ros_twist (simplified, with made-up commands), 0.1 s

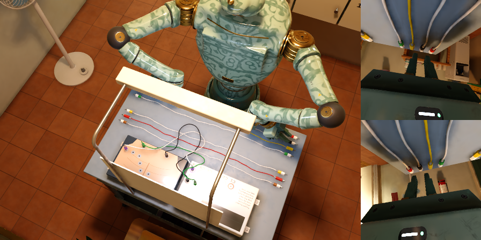R 329 -342 47, 1 -74 -67, 100 1 0, 19. L 326 347 46, -2 75 -66, -100 -1 2, 19. Base. Camera 989 226 1429, -36 -22 -91, -43 90 -5

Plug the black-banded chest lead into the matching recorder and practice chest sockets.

right_twist: {linear: {x: 0.003, y: -0.042, z: -0.081}, angular: {x: 0.00, y: 0.00, z: 0.00}}
right_gripper: {position: 0.019}
left_twist: {linear: {x: -0.005, y: 0.055, z: -0.078}, angular: {x: 0.00, y: 0.00, z: 0.00}}
left_gripper: {position: 0.019}
cmd_vel: {linear: {x: 0.000, y: 0.000}, angular: {z: 0.00}}
